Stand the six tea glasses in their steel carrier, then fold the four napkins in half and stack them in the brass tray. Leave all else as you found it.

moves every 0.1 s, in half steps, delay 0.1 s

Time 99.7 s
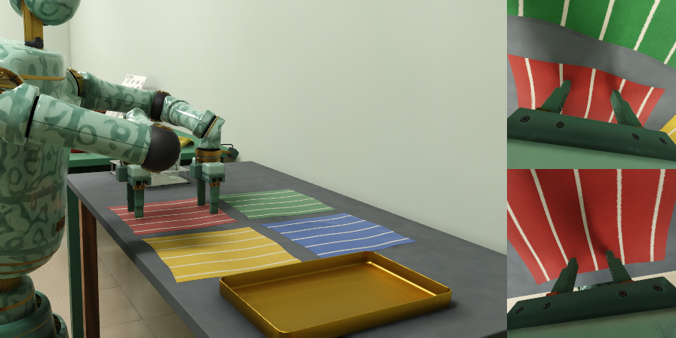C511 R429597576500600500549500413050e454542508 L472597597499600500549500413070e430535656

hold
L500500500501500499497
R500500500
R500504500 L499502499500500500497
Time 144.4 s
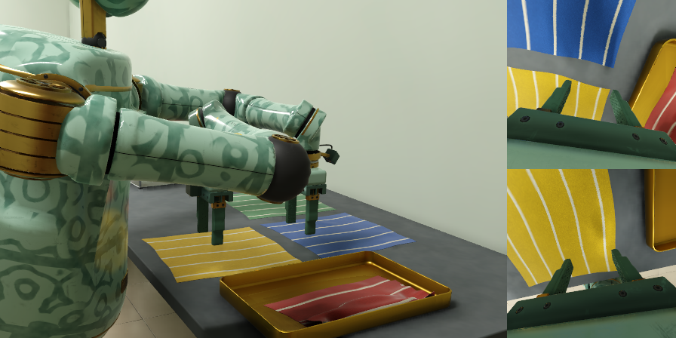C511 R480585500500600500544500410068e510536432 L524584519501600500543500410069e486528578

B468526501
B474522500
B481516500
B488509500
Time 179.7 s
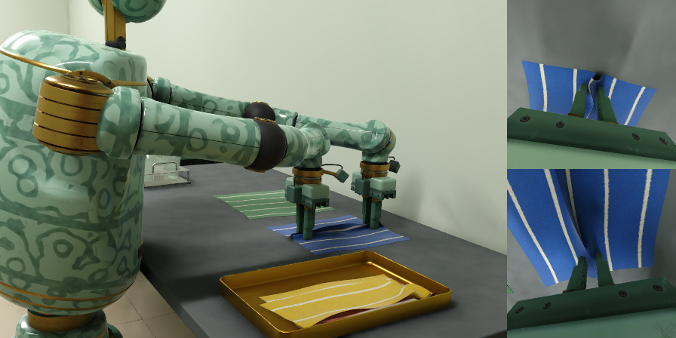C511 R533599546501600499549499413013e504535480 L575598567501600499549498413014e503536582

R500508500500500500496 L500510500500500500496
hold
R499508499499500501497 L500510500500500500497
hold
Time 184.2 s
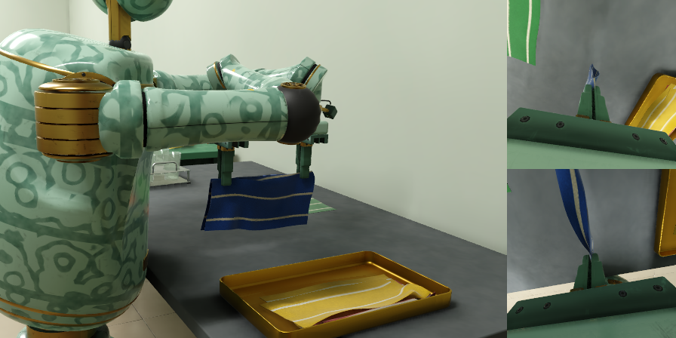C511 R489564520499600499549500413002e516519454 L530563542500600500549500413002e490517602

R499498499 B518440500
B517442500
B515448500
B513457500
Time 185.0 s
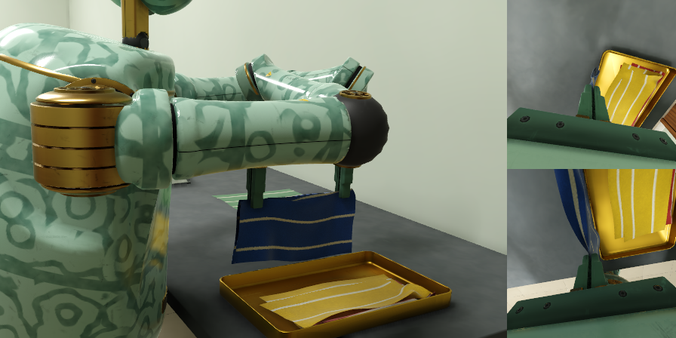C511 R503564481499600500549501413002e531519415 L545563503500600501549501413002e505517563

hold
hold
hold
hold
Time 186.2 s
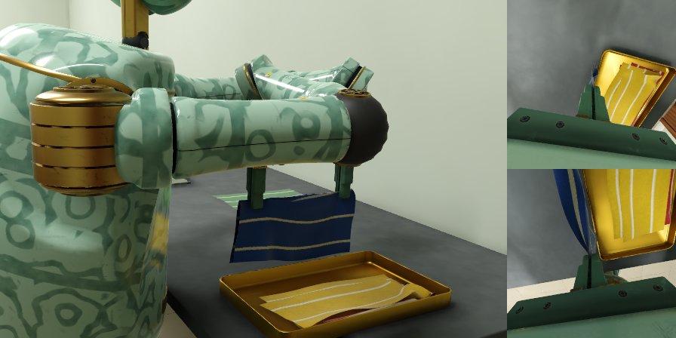C511 R503564481499600499549500413002e531519415 L545563503500600500549500413002e505517563

hold
hold
hold
hold
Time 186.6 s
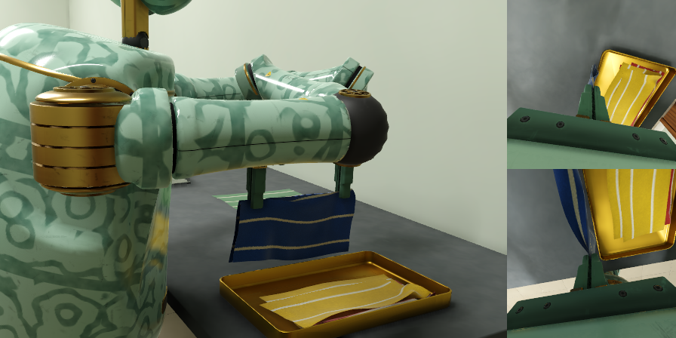C511 R503564481499600499549500413002e531519415 L545563503500600500549500413002e505517563

hold
R503502491 L503502491
R507508484501500501500 L508506483501500501500
R513514473503500500500 L513510473
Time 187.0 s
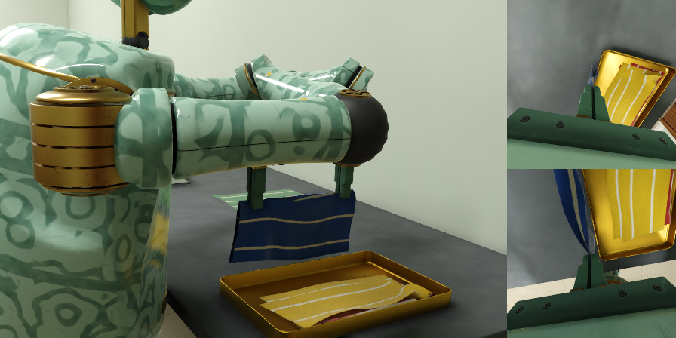C511 R503564480499600499549500413002e531519414 L545563502500600500549500413002e505517562

R517518466504500501500 L518512467503500500500
R517518463 L518512465503500500500
R517518463503502500500 L520512463504500501500
R517518466504502501500 L518514465
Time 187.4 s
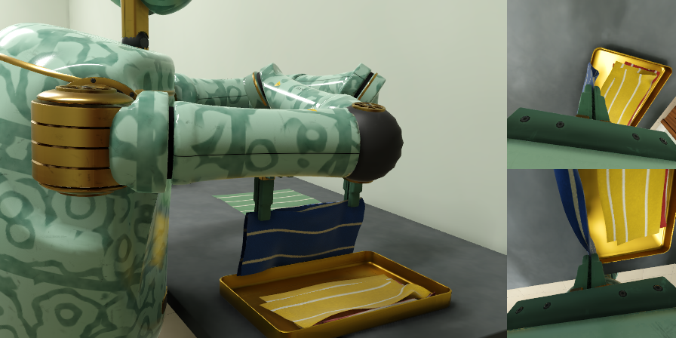C511 R507568474498600502549502413002e534522406 L549565496499600502549503413002e511517556

R517518466504500501500 L518514465503500500500
R518518465506500503500 L518516465506500503500
R518518465509500506500 L520516466510500504500
R518516465511500506500 L518516467511500506500
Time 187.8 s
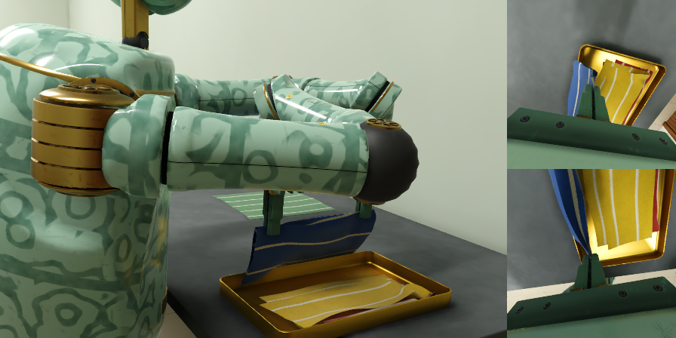C511 R511572465496600506549507413002e536528392 L553569487496600506549508413002e519518545

R517516466511500506500 L518516467511500506500
R517516469511500506500 L518516467511500506500
R517516469511500506500 L517518469511500506500
R517518469511500506500 L517518469511502506500
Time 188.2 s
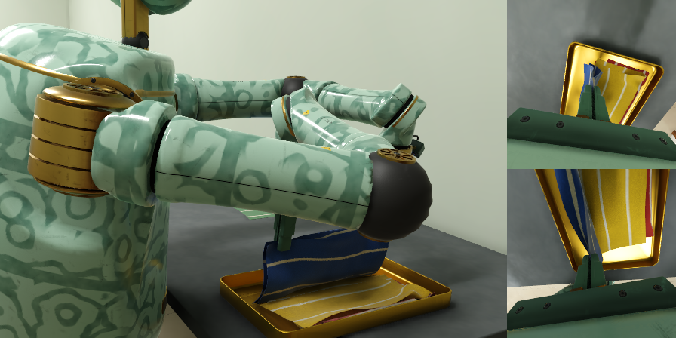C511 R515576459492599514548516414002e535533382 L557573481491599514549516414002e523518535

R515518467513500507500 L517520469511502506500
R515518470513500507500 L515522470513500504500
R515520470513500507500 L515522470513500504500
R515522470513500507500 L515522470513500504500
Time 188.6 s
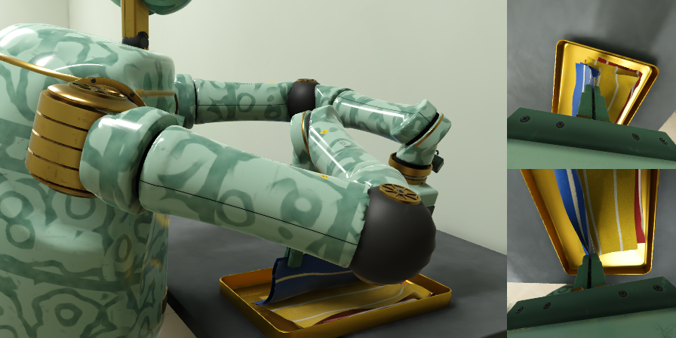C511 R519580453487597523547526416002e532539369 L561577474487596523547526416002e527519522

R515522470513500507500 L514524472513500507500
R514522472511500506500 L515524473511500506500
R514522472509500506500 L515524473510500504500
R513522476509500506500 L513522476509500503500
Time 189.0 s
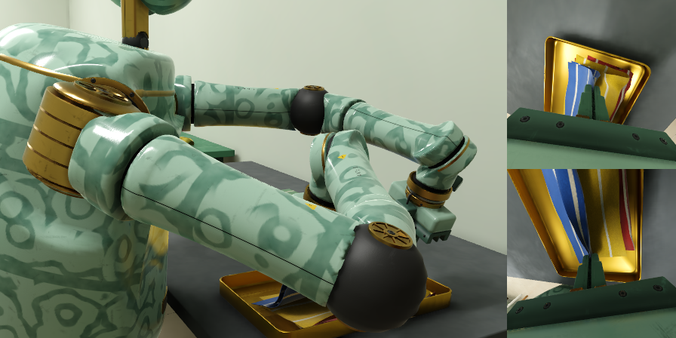C511 R522585446482593532546536419002e527545358 L564583468482593531546536419002e528522507

R510520482509500506500 L510518479509500503500
R506514486506500503500 L508514486507500501500
R506508489504500501500 L506508491504502501500
R503504494 L501504496
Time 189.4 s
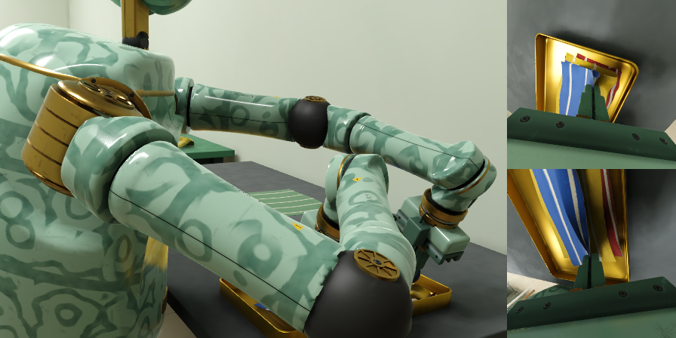C511 R524589442479591537544542421002e522548351 L567587464479591537545542421002e527526494

hold
hold
L500498500
hold
hold
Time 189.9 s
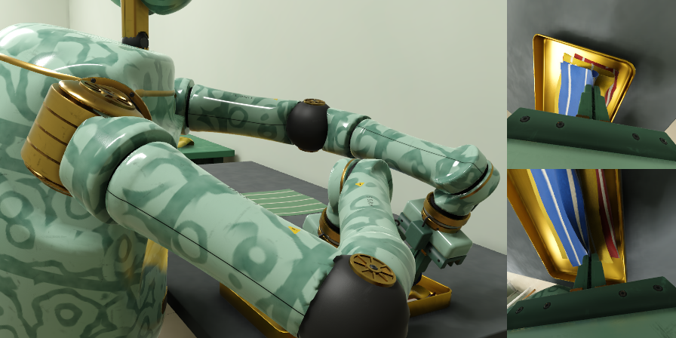C511 R525590441479590538544543421002e522548350 L567588463479590537544543421002e527527492

R497500500500500500526 L499498501500500500526
hold
hold
R500498500 L499500499
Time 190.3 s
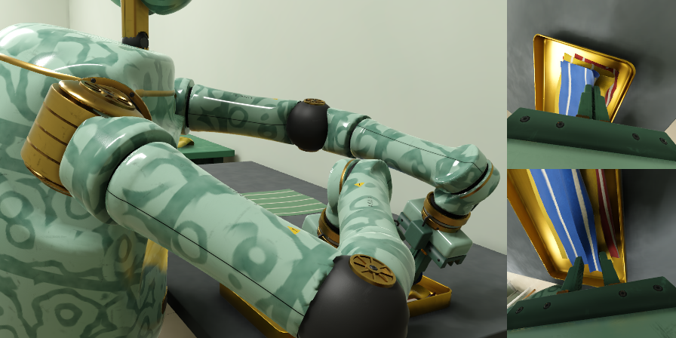C511 R525590441479590538544543421028e522549350 L567588463479590537544543421002e527527492

hold
hold
hold
hold
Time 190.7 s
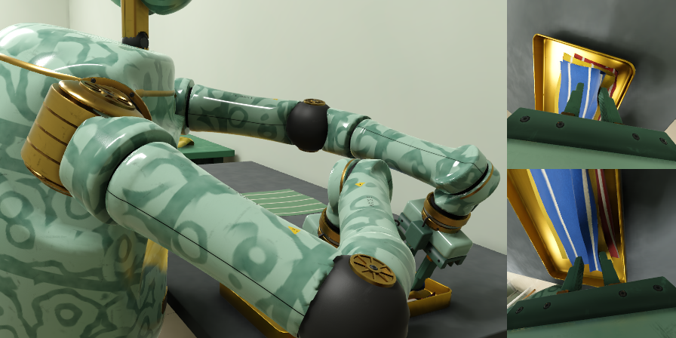C511 R525590441479590538544543421028e522549350 L567588463479590537544543421028e527527492

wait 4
L500498500
R500492497 L500492497
R503484494499500499500 L503484494499500499500
R504476490497500497500 L504474490497498497500
R503470491494500497500 L504470490494498497500
R501468493489500494500 L503468494489500494500
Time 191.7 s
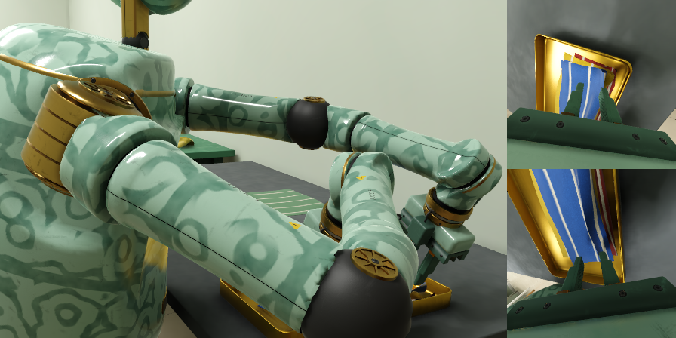C511 R526587440479591537545542421028e522547350 L568585462479591536545542421028e527526491

R500468497483500492500 L500470500484500490500
R497468503480500489500 L497470503480500489500
R496468504479500487500 L496470504479500490500
R497470503480500489500 L497472503482500490500
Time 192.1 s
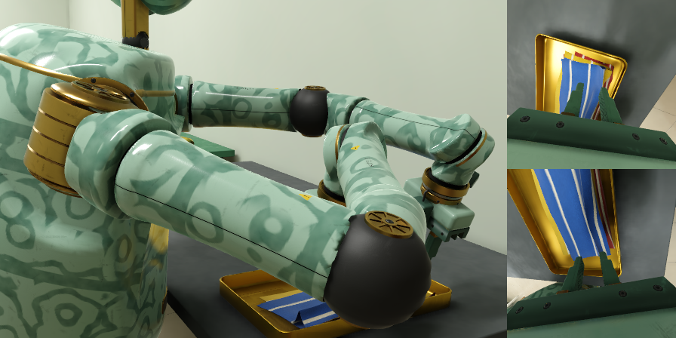C511 R526580439485595527547531417028e527539354 L568579461485595527547530417028e528521501

R497474503483500492500 L497474503484500490500
R497482503489500494500 L497480503487500493500
R497488503493500496500 L497486503491500497500
R499492501496500499500 L497494500496500499500
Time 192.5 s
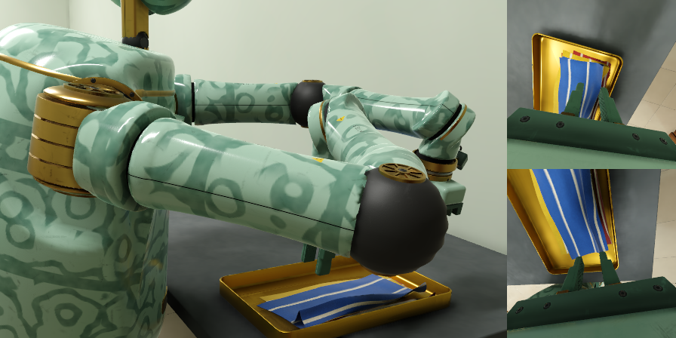C511 R526575440492599515548517414028e531531360 L568573462492599515549517414028e528519512

hold
hold
R497500500
hold
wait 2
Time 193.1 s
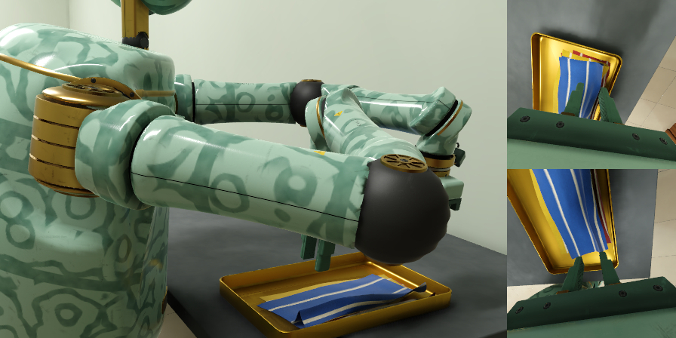C511 R525574440492599513548515414028e532530361 L568573462493599513549515414028e528519514

L500500500
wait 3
R509502514499500499540 L507502516499500499540
R519506532497500497540 L517506531497502500540
R530508552496500499540e515504556 L529510551496502499540
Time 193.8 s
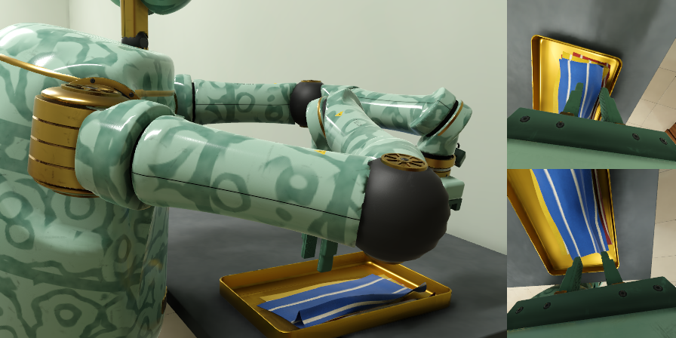C511 R527574442493599513548514414049e532530363 L569573464493599513549514414046e528519514

R536510563496502499510 L537512562494502497513
R539514569494502497500 L543512568494502497500
R542514572496502496500 L543512568494502497500
R542512572496502496500 L542514569496500496500
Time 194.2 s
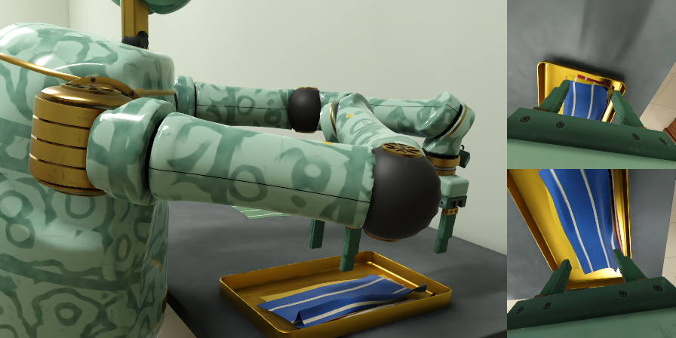C511 R535577456494599508548510413074e535530377 L577576477495599509547510413074e527523521

R540512570496502496500 L542514569496500496500
R540512570496502496500 L540512568494502497500
R542514569496502496500 L542512566494502497500
R542514572496502496500 L542512566496502496500
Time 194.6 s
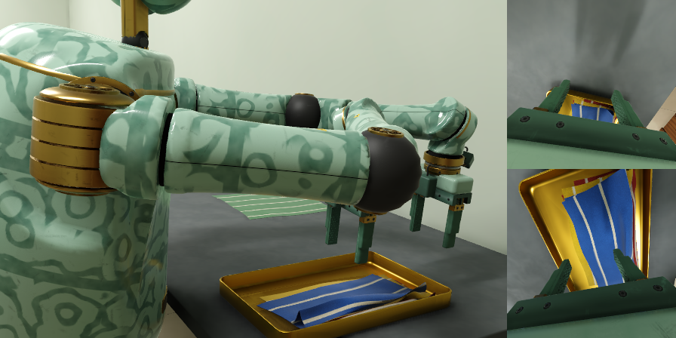C511 R544580471497600504547505412074e535528394 L587579492497600504547505412074e526527526

R540514570496500496500 L542512566496502496500
R534512562496500496500 L537510559496502496500
R530508552 L530508546
R524506538500502497500 L523504534499500496500
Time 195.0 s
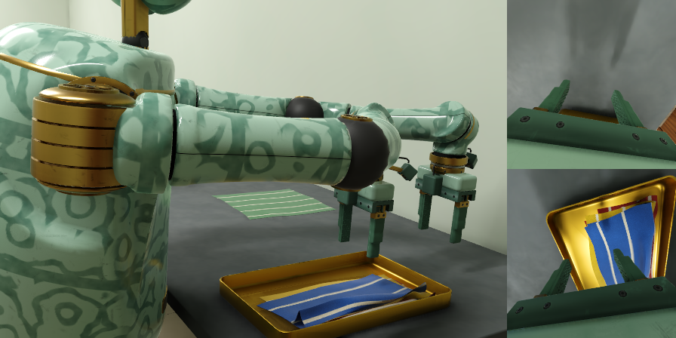C511 R552583484499600500546501411074e531526413 L595582506499600501546501411074e526528526

R516504527500502497500 L516502524
R507502516 L509500514499500499500
R501500504 L503498503
hold
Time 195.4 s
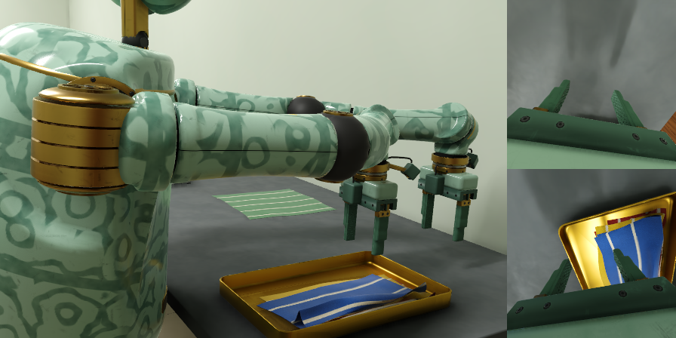C511 R555584489500600500545500411074e527526422 L598583510500600500546500411074e526528523

hold
hold
hold
B500501500
B498504500
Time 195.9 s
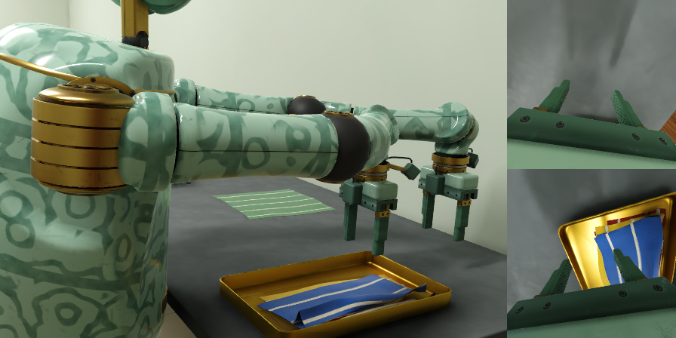C511 R555584489500600500546500411074e527526422 L598583510500600500546500411074e526528522

B496509500
B494514500
B493519500
B491523500
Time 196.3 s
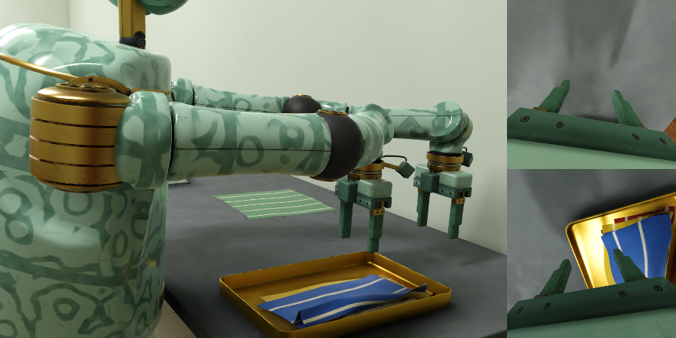C511 R553584494500600500546500411074e525526425 L596583514500600500546500411074e525528526

B489527500
B487531500
B486536500
B484539500
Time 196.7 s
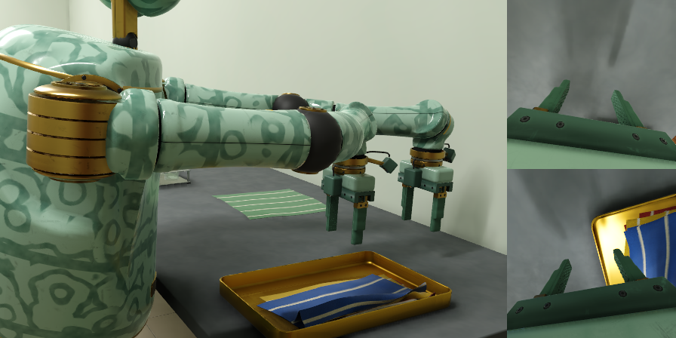C511 R547584505500600500545500411074e520526436 L590583526500600500546500411074e519528537

B483542500
B482545500
B481547500
B480549500
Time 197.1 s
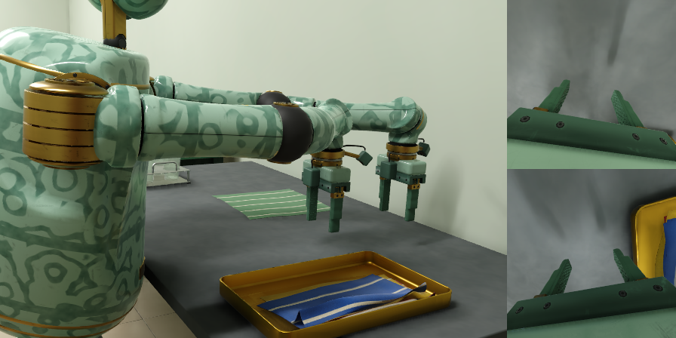C511 R538584523500600500545500411074e512526454 L582583544500600500546500411074e511528554

B479551500
B479552500
B479553500
B479553500
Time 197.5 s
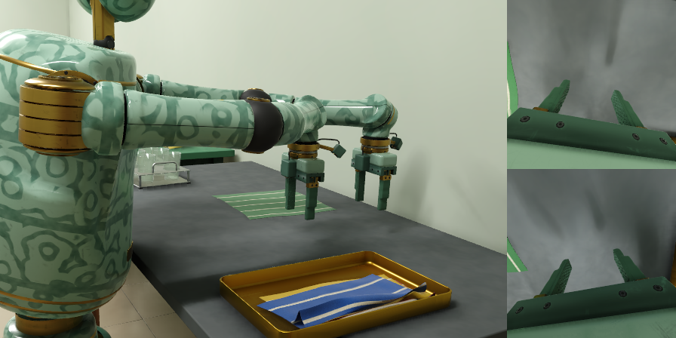C511 R528584545500600500546500411074e502526475 L571583566500600500546500411074e501528575

B479553500
B479552500
B479551500
B479550500
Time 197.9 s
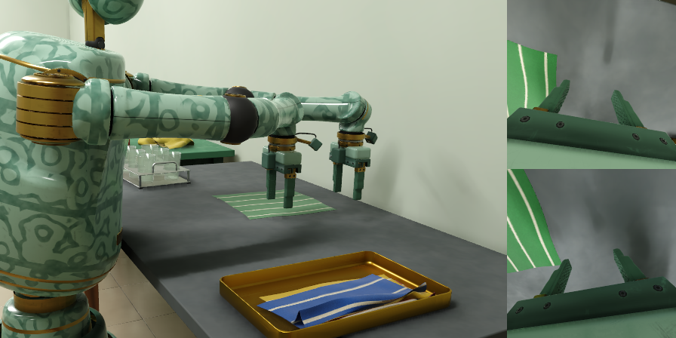C511 R517584567500600500545500411074e491526497 L561583588500600500546500411074e490528597

B480548500
B482546500
B483543500
B484540500
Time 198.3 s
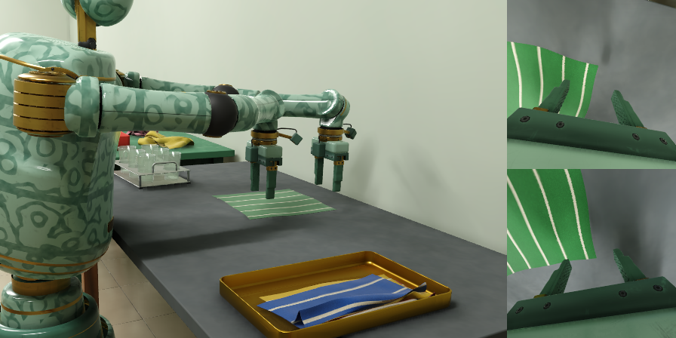C511 R508584587500600500546500411074e481526517 L551583608500600500546500411074e480528618

B485536500
B487533500
B488529500
B490525500
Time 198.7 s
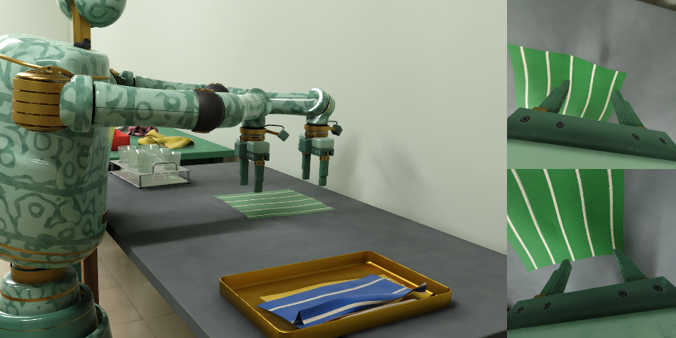C511 R500584603500600500545500411074e472526536 L543583624500600500546500411074e472528636

B492520500
B494515500
B496510500
B498506500
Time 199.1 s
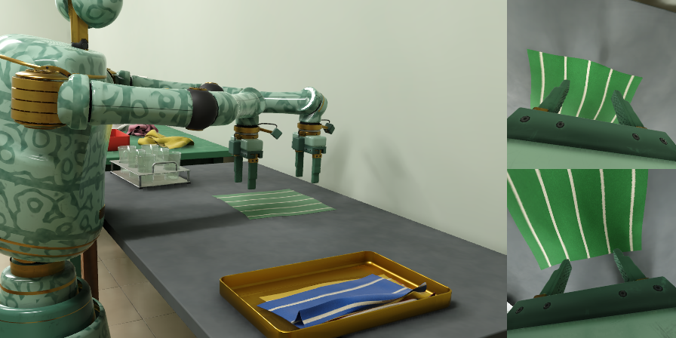C511 R497584609500600500545500411074e470526542 L540583630500600500546500411074e469528642

hold
hold
hold
R499510501 L497508500
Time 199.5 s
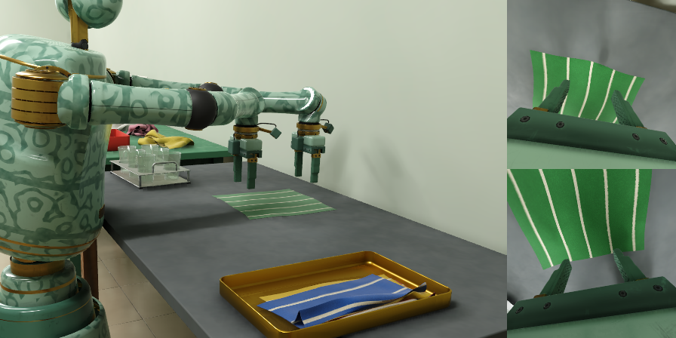C511 R497584610500600500545500411074e469526543 L540583631500600500546500411074e468528643

R499522504 L499522501
R500534506499502499500 L497536503499502499500
R500542506 L496544501
R499542507 L497542503
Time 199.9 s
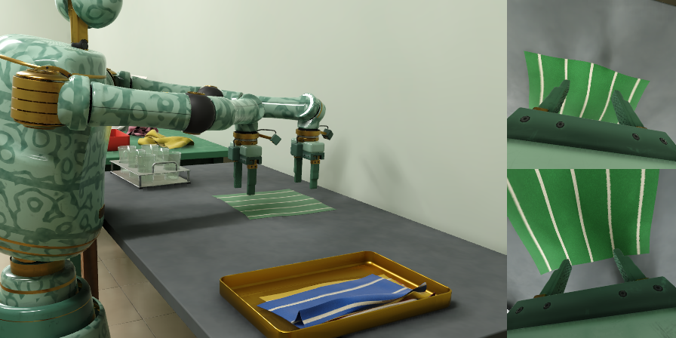C511 R497590611500600500545500411074e468528545 L539589631500600499545499411074e468530644

R499536507 L499536501499502499500
R499526504499502499500 L497526500
R499518504 L496518501
R499508501 L499508501
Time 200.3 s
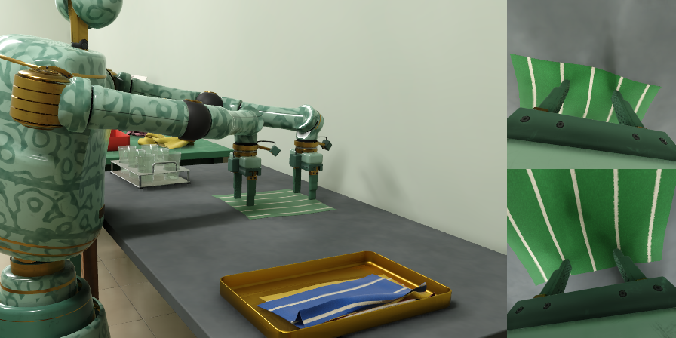C511 R497597612501600499544499410074e465533548 L539596631501600498544498410074e467534644

L500502500
hold
hold
hold
R500502500 L499502501
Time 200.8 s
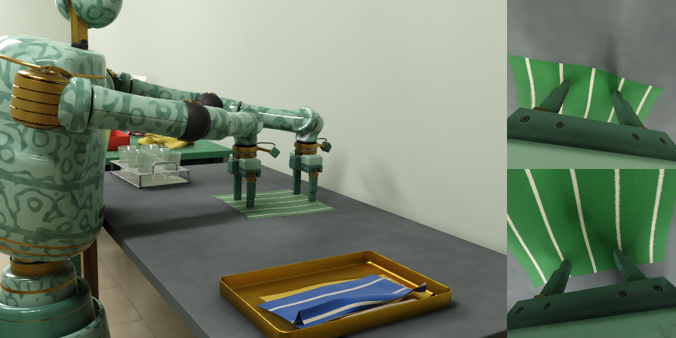C511 R497597612501600499544499410074e465533548 L539597632501600498544498410074e467535643

R500506500 L500504500
R497506500 L499506499
R499506499 L499506499
R499506499 L497508500
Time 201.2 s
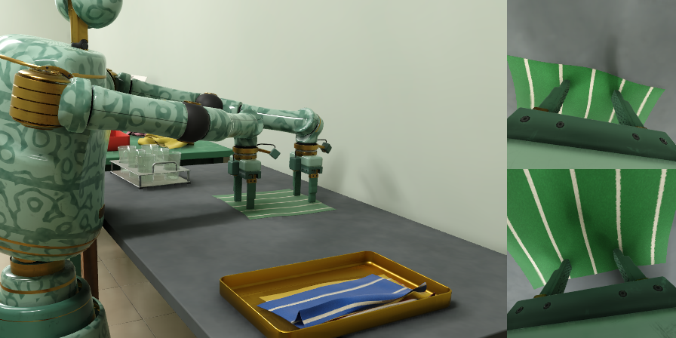C511 R497598612501600499544499410074e465534548 L539598632501600499544498410074e467535643

R500506500 L499508499
R500508500
hold
hold
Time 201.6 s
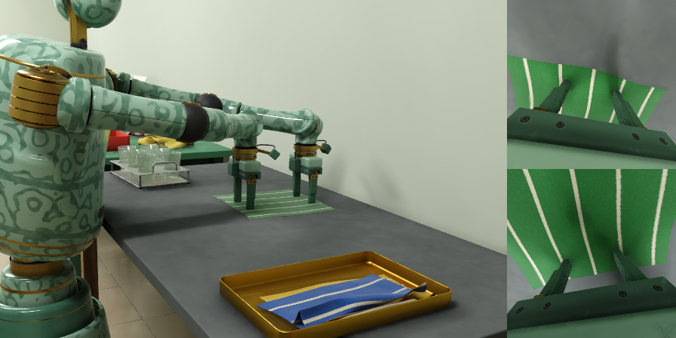C511 R497599612501600499544499410074e464534549 L539598632501600499544498410074e467535642

L499510499
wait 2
R500508500499500501496 L499508499499500501496
R500506500
R500506500500500500496 L499508499500500500496
R500506500500500500496 L500508500500500500496
L500508500499500501496
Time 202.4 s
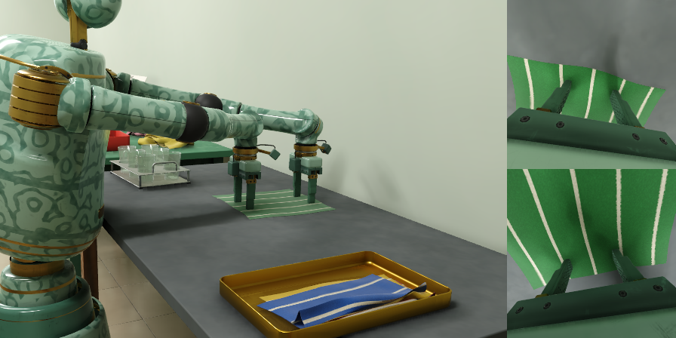C511 R497599612501600499544499410071e464534549 L539598632501600499544499410069e467535642

R500508500500500500496 L499508501499500501496
L499508501500500500496
R499506499499500501496 L500508500500500500496
L500508500500500500496
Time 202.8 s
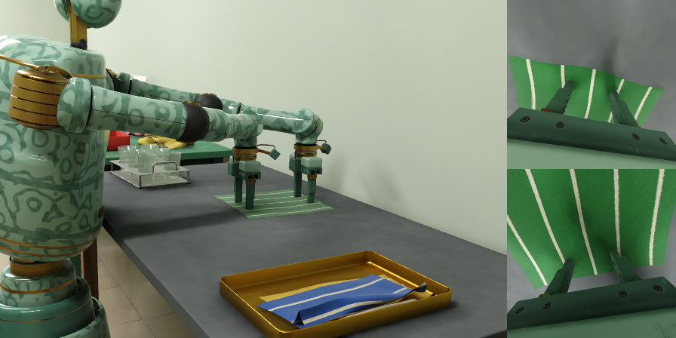C511 R497599612501600499544499410061e464534549 L539598632501600499544498410061e467535642

R500508500500500500496 L500508500500500500496
L499508501500500500496
R499508499499500501496 L499508501500500500496
L499508501499500501496
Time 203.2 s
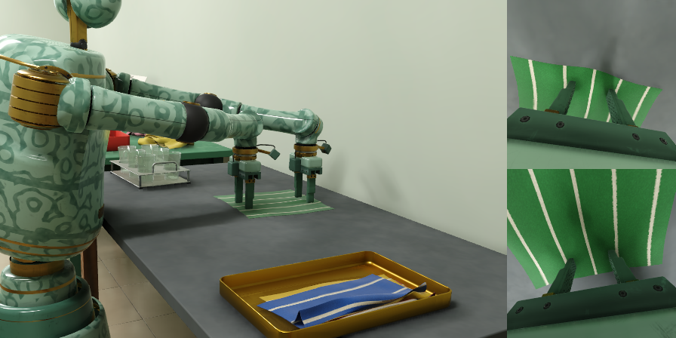C511 R497599612501600499544499410057e464534549 L539598632501600499544498410056e467535642

R500508500500500500496 L500508500499500501496
L499508499500500500496
R499506499500498500496 L499508499500500500496
L500508500500500500496
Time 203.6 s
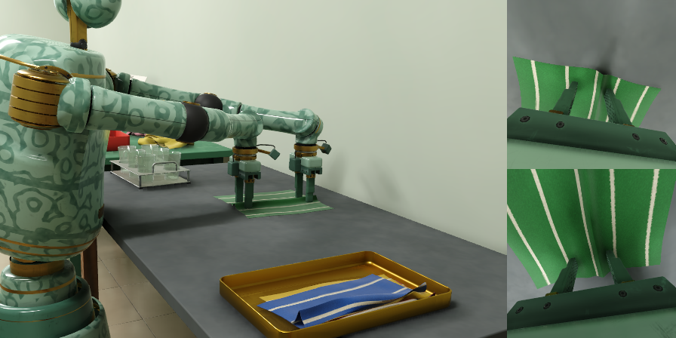C511 R497599612501600499544499410051e464534549 L539598632501600499544499410048e467535642

R499508499499500501496 L500508500500500500496
L500508500500500500496
R500508500499500501496 L499508501
L499508501499500501496
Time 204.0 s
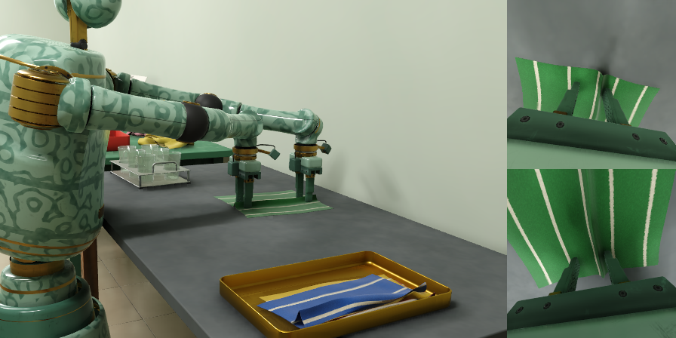C511 R497599612501600499544499410044e464534549 L539598632501600499544498410041e467535642

R500506500500500500496
L500510500500500500496
R500508497500500500496
L499508499500500500496
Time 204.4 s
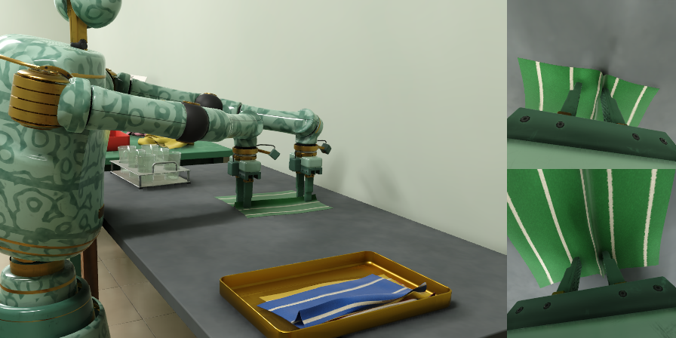C511 R497599612501600499544499410034e465534549 L539598632501600499544498410034e467535642

R500508500499500501496
L500508500499500501496
R500508500500500500496
L500510500500500500496
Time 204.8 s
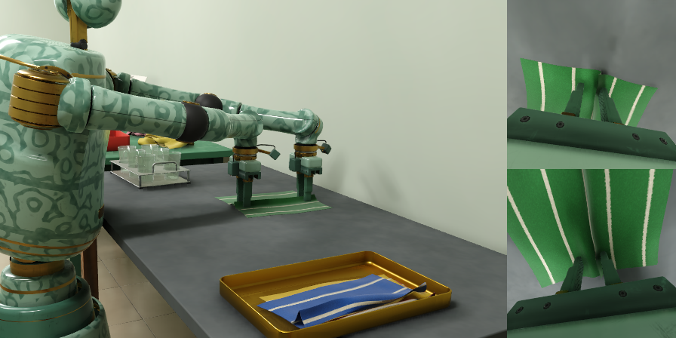C511 R497599612501600499544499410030e464534549 L539598632501600499544498410027e467535642

R500506497499500501496
L499508501500500500496
R500508500500500500496
L499508501500500500496
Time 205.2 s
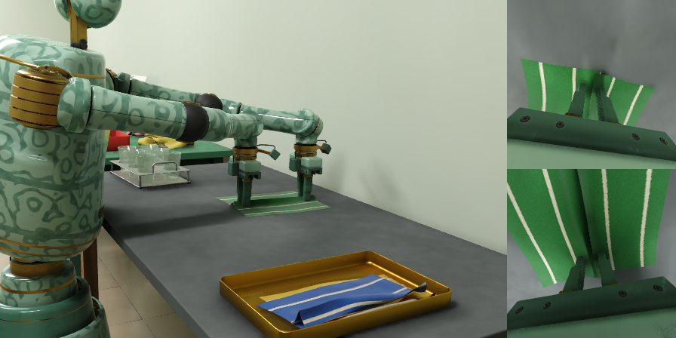C511 R497599612501600499544499410024e464534549 L539598632501600499544498410021e467535642

R499508499500500500496
L499510501500500500496
R500508500499500501496
L499510501500500503496
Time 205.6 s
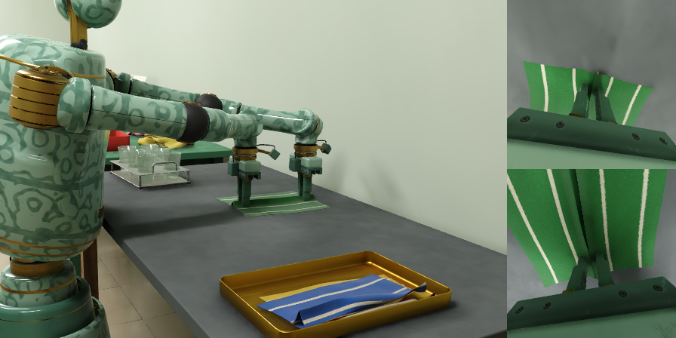C511 R497599612501600499544499410017e465534548 L539598631502600499544498410015e467536643

R500508500499500501496
L499510501500500500497
R499508499500500500497
L499510501500500500497
